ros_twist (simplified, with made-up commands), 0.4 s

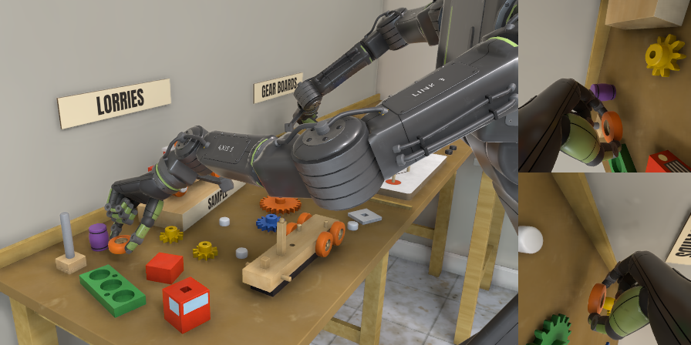R 301 -694 849, -55 -47 -69, 64 -77 1, 25, tips 15 19 124, 15 74 125, 6 43 67, -10 40 59, -21 40 53. L 664 87 844, 39 42 -82, -73 69 0, 25, tips 15 -18 124, 15 -73 126, 6 -43 67, -9 -40 60, -21 -39 54. Base. Camera 365 832 1244, 7 -94 -34, -100 -8 1

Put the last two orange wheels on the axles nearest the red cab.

right_twist: {linear: {x: 0.056, y: 0.263, z: 0.030}, angular: {x: 0.34, y: -0.34, z: 0.62}}
right_gripper: {position: 0.010}
right_thumb: {thumb_x: 0.000, thumb_y: 0.000, thumb_z: 0.000}
right_index: {index_x: 0.000, index_y: 0.000, index_z: 0.000}
right_middle: {middle_x: 0.000, middle_y: 0.000, middle_z: -0.005}
right_ring: {ring_x: 0.000, ring_y: 0.000, ring_z: 0.000}
right_little: {little_x: -0.001, little_y: 0.002, little_z: -0.003}
left_twist: {linear: {x: -0.052, y: 0.105, z: 0.082}, angular: {x: -0.39, y: 0.25, z: 0.55}}
left_gripper: {position: 0.010}
left_thumb: {thumb_x: 0.000, thumb_y: 0.000, thumb_z: 0.000}
left_index: {index_x: 0.000, index_y: 0.000, index_z: 0.000}
left_middle: {middle_x: 0.000, middle_y: 0.000, middle_z: -0.005}
left_ring: {ring_x: 0.000, ring_y: 0.000, ring_z: 0.000}
left_little: {little_x: -0.001, little_y: -0.002, little_z: -0.003}
cmd_vel: {linear: {x: 0.000, y: 0.000}, angular: {z: 0.000}}
